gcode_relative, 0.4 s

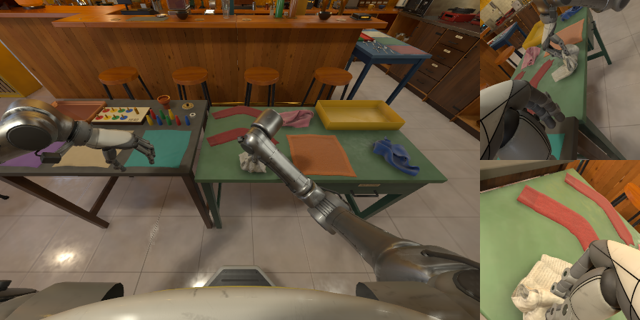R 588 -57 885, -21 -5 -98, 96 18 -21, 3, tips 16 38 136, 26 56 136, 6 57 136, -11 53 132. L 461 343 1000, 0 0 -100, -50 87 0, 69, tips 12 -8 134, 25 -94 135, 7 -93 135, -11 -94 131. Base. Head 0 50. Camera 131 2 1415, 64 0 -77, 0 -100 0

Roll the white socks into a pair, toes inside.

T1 G91 G1 X19.0 Y4.4 Z-10.7 A-2.8 B14.4 C2.2 S0.0
T2 G91 G1 X0.0 Y0.0 Z0.0 A0.0 B0.0 C0.0 S69.3
